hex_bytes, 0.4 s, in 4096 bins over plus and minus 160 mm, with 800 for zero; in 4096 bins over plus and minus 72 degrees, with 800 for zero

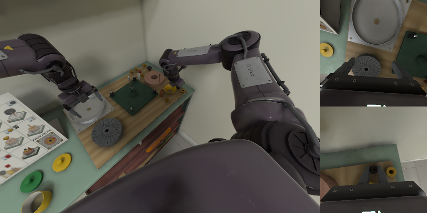R 135 546 569, 37 87 34, 67 0 -74, 22. L -341 427 300, 0 100 0, 57 0 82, 110. Base. Head -25 54. Camera 1440, 0 82 58, 100 0 0

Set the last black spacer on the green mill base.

7D37E15778567FC761FFF800800800800800800000800800800800800
